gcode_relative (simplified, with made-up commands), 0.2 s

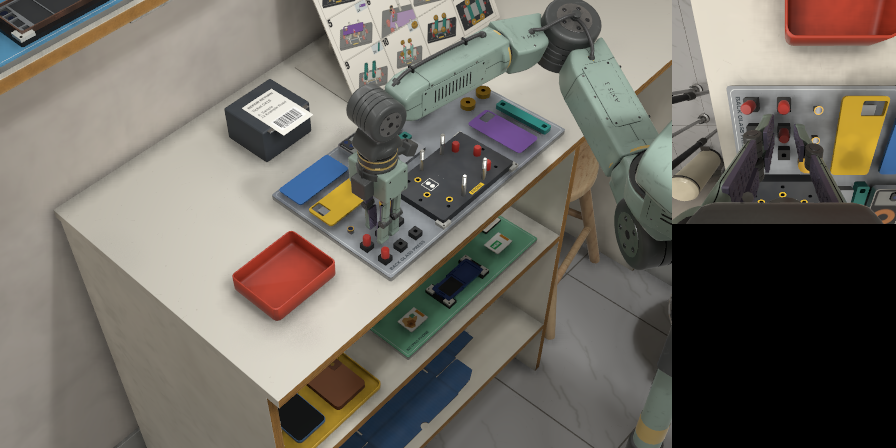R 625 182 894, 0 0 -100, 100 -1 0, 25. Base. Camera -127 984 2080, 50 -46 -73, -72 -69 -5

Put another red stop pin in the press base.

G91 G1 X-0.1 Y0.9 Z-1.7
